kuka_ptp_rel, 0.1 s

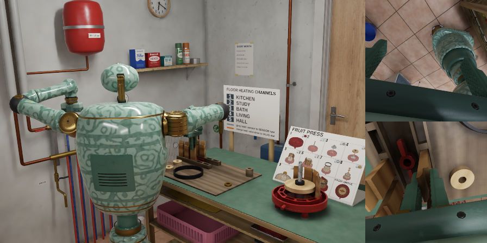R joints 98 44 -103 86 -116 95 144, 529 -271 111, 0 0 -100, -75 66 0, 13. L joints 155 73 -132 117 153 -122 81, 361 376 295, 0 0 -100, 0 -100 0, 110. Torso joints 384. Base. Camera -1484 -454 714, 97 12 -21, 11 -99 -3

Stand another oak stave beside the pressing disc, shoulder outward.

R: PTP_REL {A1 1.06, A2 0.11, A3 0.06, A4 0.22, A5 0.19, A6 1.11, A7 -0.48}
R: GRIP(0.1)
